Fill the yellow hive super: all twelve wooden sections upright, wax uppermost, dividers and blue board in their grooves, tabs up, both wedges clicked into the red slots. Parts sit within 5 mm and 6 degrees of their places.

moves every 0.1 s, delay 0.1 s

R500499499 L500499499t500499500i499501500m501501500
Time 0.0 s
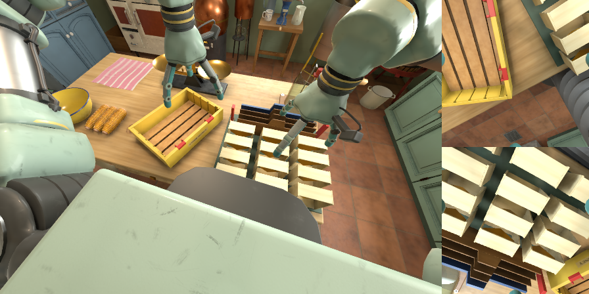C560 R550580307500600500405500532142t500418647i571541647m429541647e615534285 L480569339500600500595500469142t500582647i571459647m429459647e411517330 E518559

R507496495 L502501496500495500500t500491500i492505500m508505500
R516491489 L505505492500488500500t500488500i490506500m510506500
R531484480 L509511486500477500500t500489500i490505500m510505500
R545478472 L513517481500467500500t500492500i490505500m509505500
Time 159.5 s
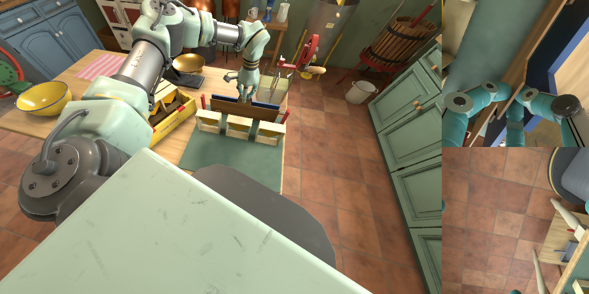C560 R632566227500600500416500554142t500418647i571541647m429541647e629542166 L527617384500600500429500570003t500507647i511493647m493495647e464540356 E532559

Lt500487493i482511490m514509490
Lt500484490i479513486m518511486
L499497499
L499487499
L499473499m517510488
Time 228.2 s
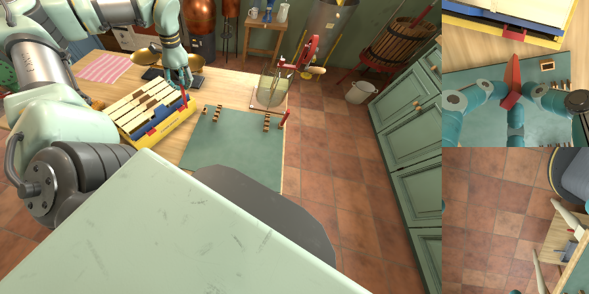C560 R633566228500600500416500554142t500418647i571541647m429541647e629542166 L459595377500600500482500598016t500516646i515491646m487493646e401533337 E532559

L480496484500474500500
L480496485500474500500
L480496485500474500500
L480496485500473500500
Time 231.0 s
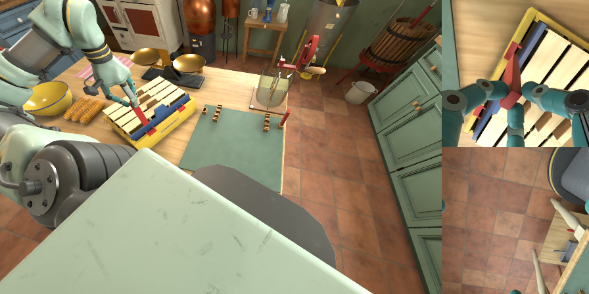C560 R633566228500600500416500554142t500418647i571541647m429541647e630542167 L421591350500600499407500464016t500516646i515491646m487493646e374557304 E532559

hold
hold
hold
hold
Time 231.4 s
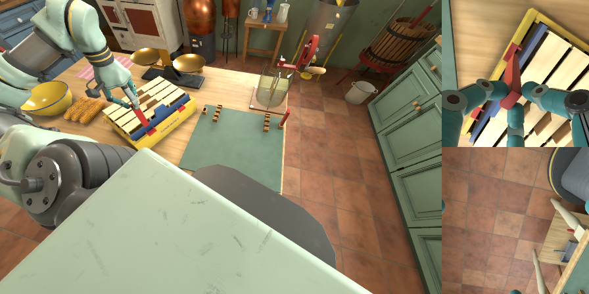C560 R633566228500600500416500554142t500418647i571541647m429541647e630542167 L421592350500600499407500464016t500516646i515491646m487493646e374556304 E532559

hold
L499505499502497501500
L498511499503494501500e498501495
L497515499503494501500
L496515500
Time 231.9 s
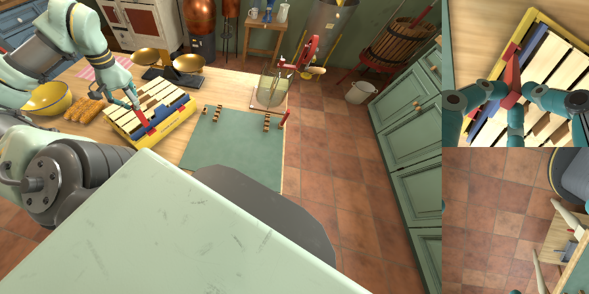C560 R633566228500600500416500554142t500418647i571541647m429541647e630542167 L421595350499600501408499460016t500516646i515491646m487493646e373557303 E532559

L496514501
L496513501500499500500
L497515501
L498516500
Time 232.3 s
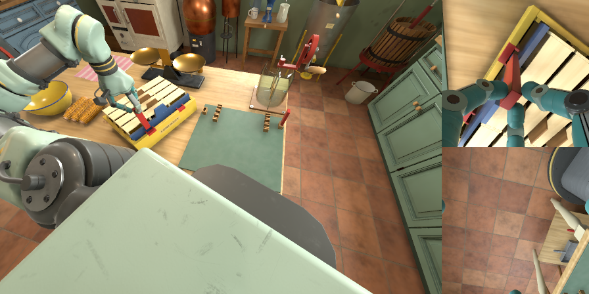C560 R633566228500600500416500554142t500418647i571541647m429541647e630542167 L420599350499600502409500458016t500516646i515491646m487493646e372557301 E532559

L500520499
L501524499
L501529498
L501532498
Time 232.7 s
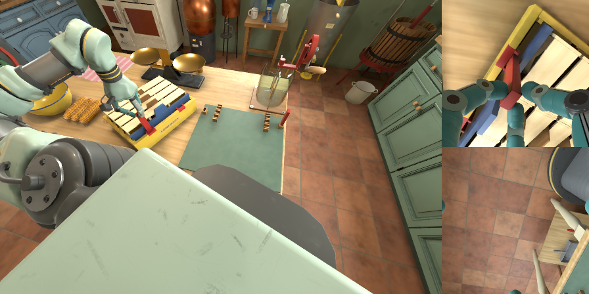C560 R633566228500600500416500554142t500418647i571541647m429541647e630542167 L420606351499600502409499458016t500516646i515491646m487493646e372559300 E532559

L500531498
L500529499e500509497
L499523499
L499517499
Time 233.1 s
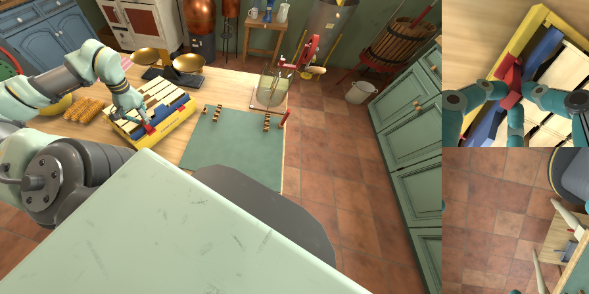C560 R633566228500600500416500554142t500418647i571541647m429541647e630542167 L420616350499600501409499458016t500516646i515491646m487493646e372561299 E532559

hold
hold
Lt500498499i496503498m501499500
hold
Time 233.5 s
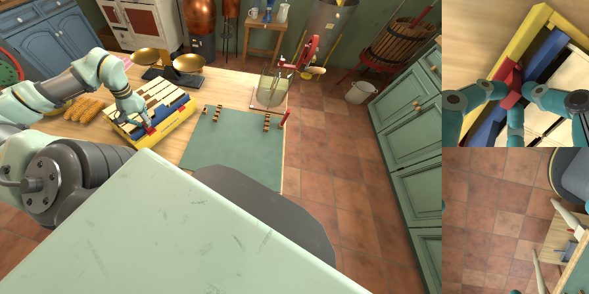C560 R633566228500600500416500554142t500418647i571541647m429541647e630542167 L420619350499600502409500458016t500516646i515491646m487492646e372562299 E532559

hold
Lt500499500i499501499
Lt500501500i501500500m500501500
Lt500502500i501499500m499499500
Lt500503500i502499500m497498500
Lt500504500i503498500m496498500
Li502499500m497498500
hold
